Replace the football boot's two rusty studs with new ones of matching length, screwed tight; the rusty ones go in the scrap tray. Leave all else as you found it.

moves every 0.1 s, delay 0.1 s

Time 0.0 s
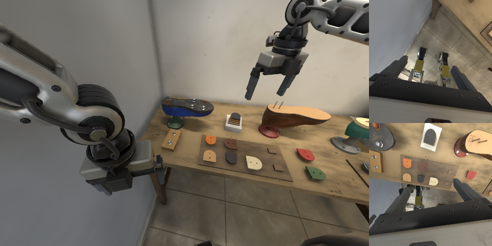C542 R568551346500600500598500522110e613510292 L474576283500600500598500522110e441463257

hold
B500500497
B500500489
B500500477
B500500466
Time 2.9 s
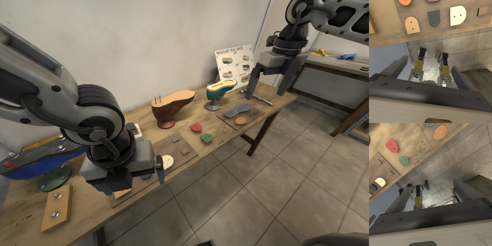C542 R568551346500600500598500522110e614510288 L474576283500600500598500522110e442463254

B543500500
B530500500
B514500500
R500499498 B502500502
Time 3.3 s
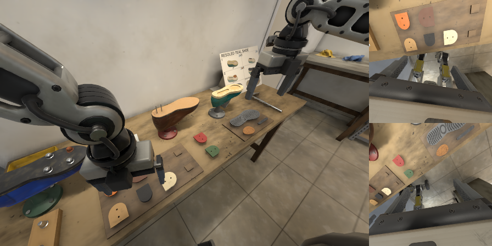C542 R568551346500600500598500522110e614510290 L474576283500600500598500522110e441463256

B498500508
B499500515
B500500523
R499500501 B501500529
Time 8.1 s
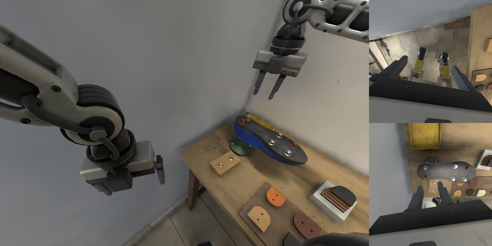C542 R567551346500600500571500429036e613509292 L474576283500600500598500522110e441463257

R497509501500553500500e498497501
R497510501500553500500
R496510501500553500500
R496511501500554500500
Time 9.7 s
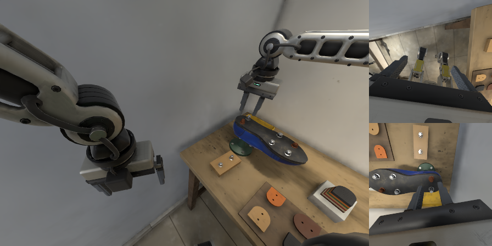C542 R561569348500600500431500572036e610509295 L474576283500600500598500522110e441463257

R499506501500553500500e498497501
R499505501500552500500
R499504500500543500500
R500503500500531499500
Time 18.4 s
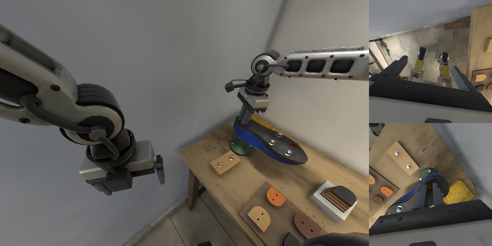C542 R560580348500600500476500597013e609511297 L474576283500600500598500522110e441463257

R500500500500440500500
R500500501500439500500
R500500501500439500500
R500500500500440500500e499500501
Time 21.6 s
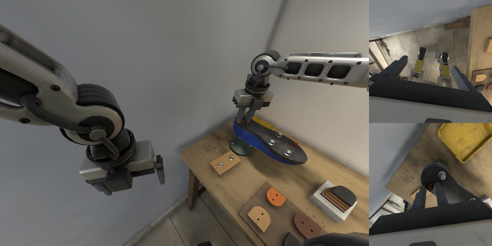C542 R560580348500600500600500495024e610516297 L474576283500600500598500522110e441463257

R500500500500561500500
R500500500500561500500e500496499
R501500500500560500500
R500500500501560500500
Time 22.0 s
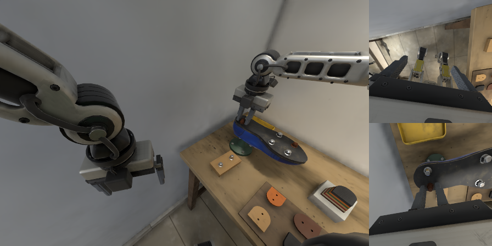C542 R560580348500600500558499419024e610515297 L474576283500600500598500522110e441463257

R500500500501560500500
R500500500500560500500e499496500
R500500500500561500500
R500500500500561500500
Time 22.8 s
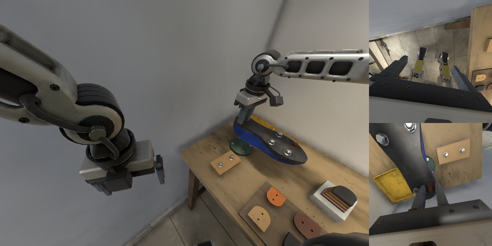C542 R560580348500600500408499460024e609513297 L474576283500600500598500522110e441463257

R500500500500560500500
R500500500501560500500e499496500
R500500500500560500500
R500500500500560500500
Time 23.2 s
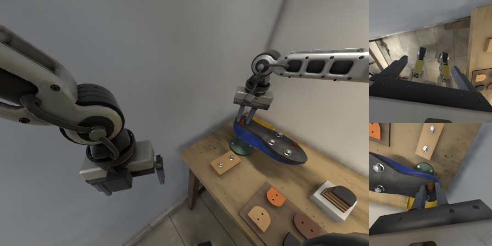C542 R560580348500600500412500547024e609512297 L474576283500600500598500522110e441463257

R500500500500560500500
R500500500500559500500e498494500
R500500500500554500500
R500499500500545499476
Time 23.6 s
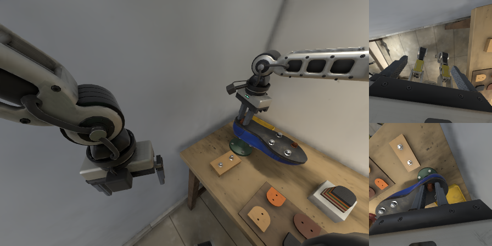C542 R560580348499600500480500598024e609511297 L474576283500600500598500522110e441463257

R500500500500526500500
R500500500500509500500
hold
R500500500500496500500
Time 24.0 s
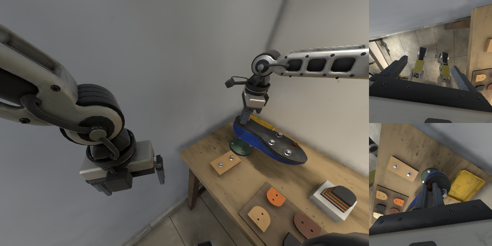C542 R560580348500600500522500598013e609510297 L474576283500600500598500522110e441463257

R500500500500475500500
R500500500500453500500
R500500500500442500500
R500500500500440500500e500500500
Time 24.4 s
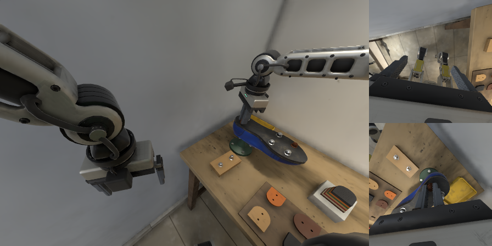C542 R560580348500600500487500599013e609511297 L474576283500600500598500522110e441463257

R500500500500439500500
R500500500499439500500
R500500499499440500500
R500500499500440500500
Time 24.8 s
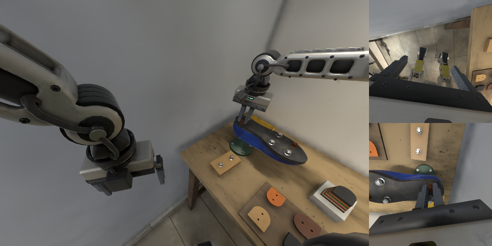C542 R560580348500600500415500552013e609512297 L474576283500600500598500522110e441463257

R500500499500439500500e500500500
R500500499500439500500
R500500499500440500500
R500500499499440500500
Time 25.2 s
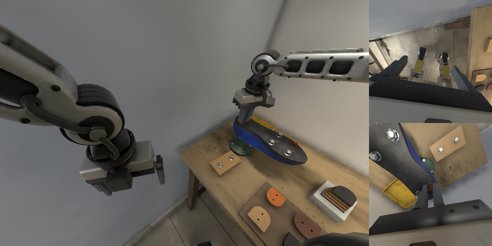C542 R560580348500600500406500466013e609513297 L474576283500600500598500522110e441463257

R500500499499440500500
R501500499500439500500e500500500
R501500500500439500500
R501500500499440500500
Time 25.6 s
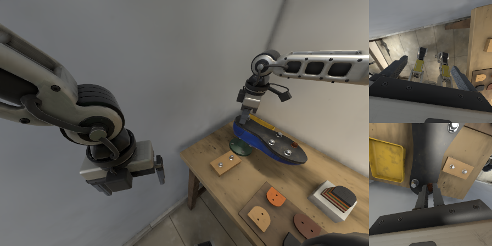C542 R560580348500600500468500405013e610514297 L474576283500600500598500522110e441463257

R500500500499440500500
R500500500500440500500e500500500
R500500500500440500500
R500500500500439500500
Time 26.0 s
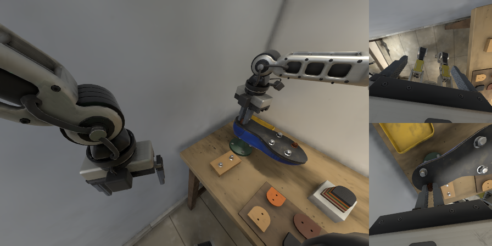C542 R560580348500600500553500415013e610515297 L474576283500600500598500522110e441463257

R500500500499439500500
R500500500499441500500e499500501
R500500500500447500500
R500500500500456500500
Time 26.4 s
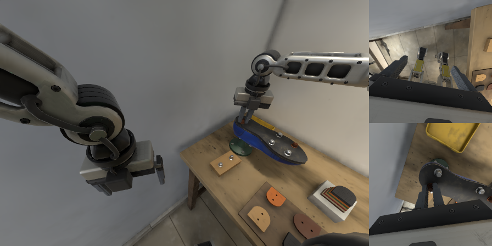C542 R560580348500600500599500488013e610516297 L474576283500600500598500522110e441463257

R500500500500473500500
hold
hold
hold
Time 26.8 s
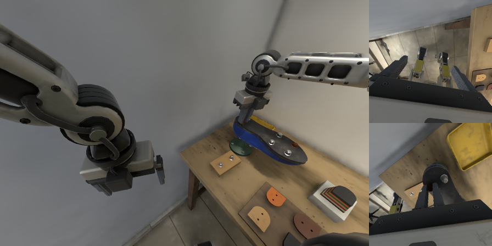C542 R560580348500600500595500530013e610517297 L474576283500600500598500522110e441463257

R499500500500500500511
hold
hold
hold
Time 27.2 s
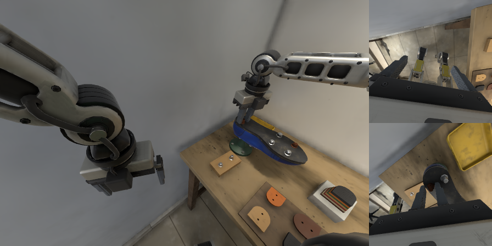C542 R560580348500600500595500530024e610517297 L474576283500600500598500522110e441463257

R501500500500513500500
R501500500500537500500
R500500500500554500500e499496500
R500500500500560500500
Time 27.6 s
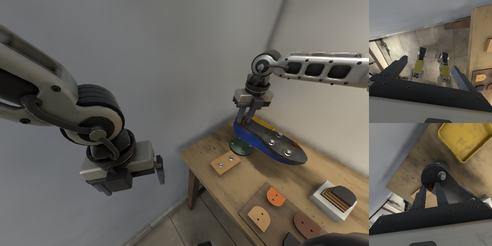C542 R560580348500600500600500495024e610517297 L474576283500600500598500522110e441463257

R500500501500561500500
R500500500500561500500
R500500500500560500500e499496500
R500500500500560500500
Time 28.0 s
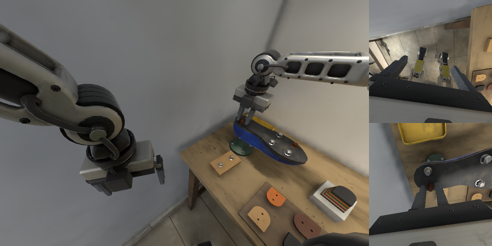C542 R560580348500600500558500419024e610516297 L474576283500600500598500522110e441463257

R500500500500560500500
R500500500500561500500
R500500500500561499500e499496500
R500500500500560499500
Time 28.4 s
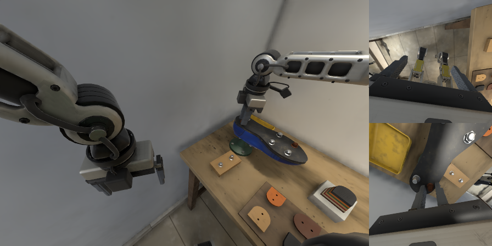C542 R560580348500600499473499404024e610515297 L474576283500600500598500522110e441463257

R500499500501560500500
R500500500501560500500
R500500500500560500500e499495500
R500500500500561500500
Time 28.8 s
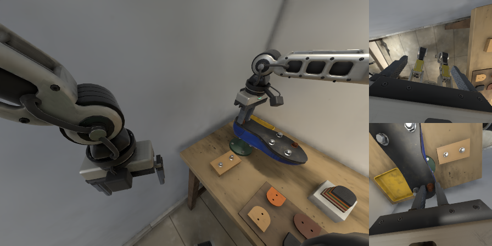C542 R560580348500600500408500460024e610514297 L474576283500600500598500522110e441463257

R500500501500561500500
R500501500500560500500
R500500500500560499500e499497500
R500500500500560499500
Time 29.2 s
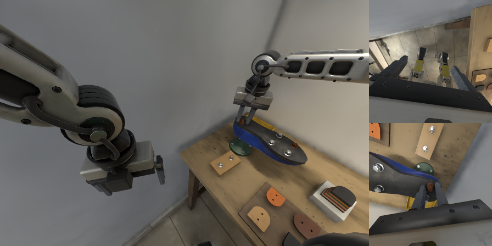C542 R560581348500600500411500546024e609513297 L474576283500600500598500522110e441463258

R500499500500560500500e498494500
R500500500500561500500
R500500500500557500500
R500500500500550500500
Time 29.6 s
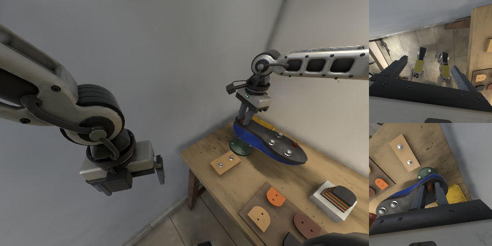C542 R560580348500600500480500598024e609511297 L474576283500600500598500522110e441463257

R500500500500536500476
R500500500500517500500
hold
hold
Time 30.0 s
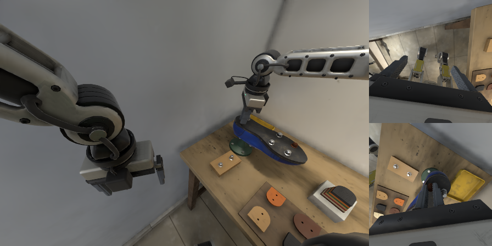C542 R560580348500600500522500597013e609511297 L474576283500600500598500522110e441463257

R500500500500486500500
R500500500500463500500e500499500
R500500500500446500500
R500500500500440500500
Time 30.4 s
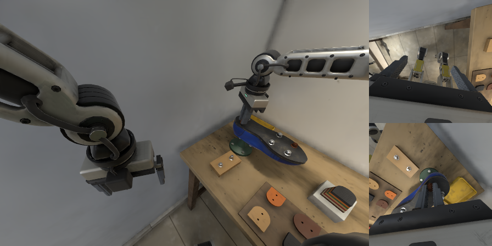C542 R560580348500600500487500599013e609511297 L474576283500600500598500522110e441463257

R500500500500439500500
R500500500500440500500e500501500
R500500500500440500500
R500500500500440500500
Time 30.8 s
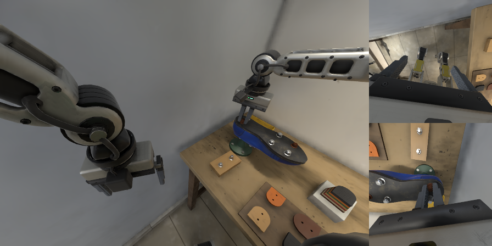C542 R560580348500600500415500552013e609512297 L474576283500600500598500522110e441463257

R500500500499439500500
R500500500499439500500e500500500
R500500500500440500500
R500500500500440500500
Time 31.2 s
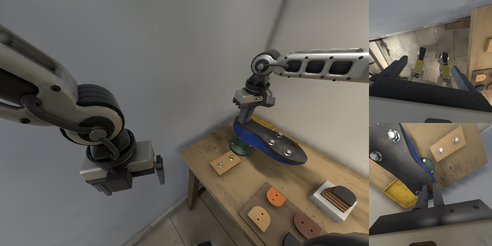C542 R560580348500600500406500466013e609513297 L474576283500600500598500522110e441463257

R500500500499439501500
R500500500499439501500e500501500
R500500500500440500500
R500500500500440500500
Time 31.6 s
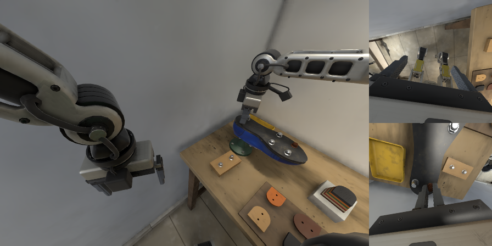C542 R560580348500600500468500405013e610514297 L474576283500600500598500522110e441463257

R500500500500440500500
R500500500500440500500e500500500
R500500500499439500500
R500500500499439500500
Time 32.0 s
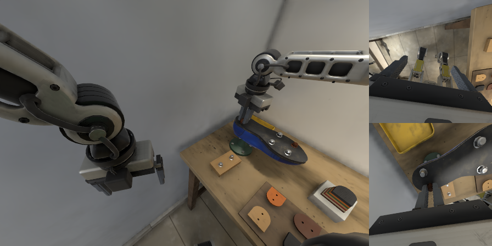C542 R560580348500600500553500415013e610515297 L474576283500600500598500522110e441463257

R500500500500440500500
R500500500500440500500e500500500
R500500500499443500500
R500500500500450500500
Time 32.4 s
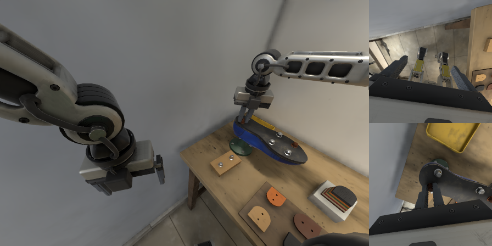C542 R560580348500600500599500488013e610516297 L474576283500600500598500522110e441463257

R500500500500464500500
R500500500500483500500
hold
hold
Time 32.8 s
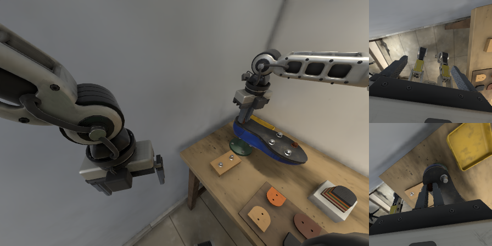C542 R560580348500600500595500530013e610516297 L474576283500600500598500522110e441463257

R500500500500500500511
hold
hold
hold
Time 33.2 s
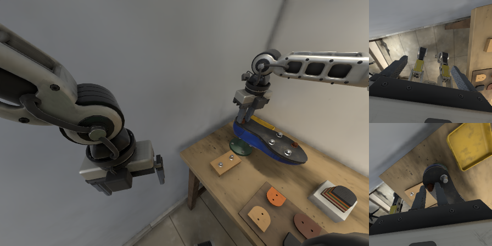C542 R560580348500600500595500530024e610516297 L474576283500600500598500522110e441463257

R500500500500504500500
R500500500500525500500
R500500500500547500500e499495500
R500500500500558500500
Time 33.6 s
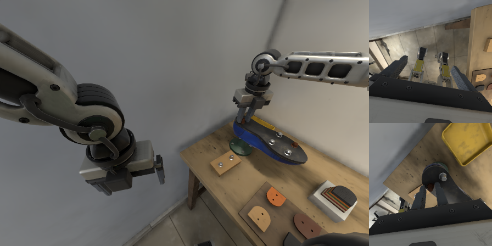C542 R560580348500600500600500505024e610516297 L474576283500600500598500522110e441463257

R500500500500560500500
R500500499500561500500
R500500500500561500500
R500500500500560500500e499496500
